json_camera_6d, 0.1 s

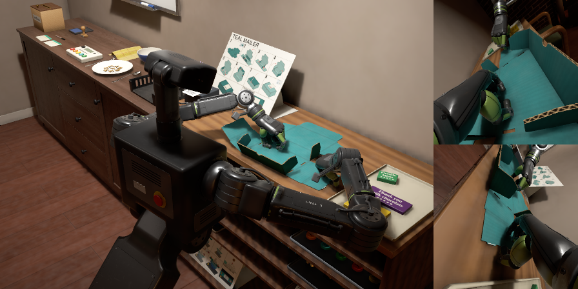R 378 123 1536, 27 67 69, -43 -56 71, 14, tips 16 26 108, 17 67 108, 6 43 75, -10 40 66, -21 39 59. L 219 21 1713, 20 90 39, -78 -10 62, 9, tips 18 -30 105, 18 -65 107, 6 -43 75, -10 -40 66, -21 -39 59. Base. Camera 878, -1 -87 -50
{"right": {"position": [0.378, 0.123, 1.536], "rotation": [-0.863, 0.486, -0.137, -0.427, -0.559, 0.710], "gripper": 0.014, "thumb": [0.016, 0.026, 0.108], "index": [0.017, 0.067, 0.108], "middle": [0.006, 0.043, 0.075], "ring": [-0.010, 0.040, 0.066], "little": [-0.021, 0.039, 0.059]}, "left": {"position": [0.219, 0.021, 1.713], "rotation": [-0.597, 0.424, -0.682, -0.778, -0.098, 0.621], "gripper": 0.009, "thumb": [0.018, -0.030, 0.105], "index": [0.018, -0.065, 0.107], "middle": [0.006, -0.043, 0.075], "ring": [-0.010, -0.040, 0.066], "little": [-0.021, -0.039, 0.059]}, "base": [0.000, 0.000, 0.000]}

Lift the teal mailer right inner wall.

{"right": {"position": [0.376, 0.123, 1.539], "rotation": [-0.865, 0.482, -0.141, -0.428, -0.561, 0.708], "gripper": 0.013, "thumb": [0.018, 0.027, 0.107], "index": [0.017, 0.067, 0.108], "middle": [0.006, 0.043, 0.074], "ring": [-0.010, 0.040, 0.066], "little": [-0.021, 0.039, 0.059]}, "left": {"position": [0.218, 0.040, 1.722], "rotation": [-0.600, 0.409, -0.688, -0.773, -0.074, 0.630], "gripper": 0.012, "thumb": [0.020, -0.027, 0.107], "index": [0.017, -0.065, 0.107], "middle": [0.006, -0.043, 0.074], "ring": [-0.011, -0.040, 0.066], "little": [-0.021, -0.039, 0.059]}, "base": [0.000, 0.000, 0.000]}
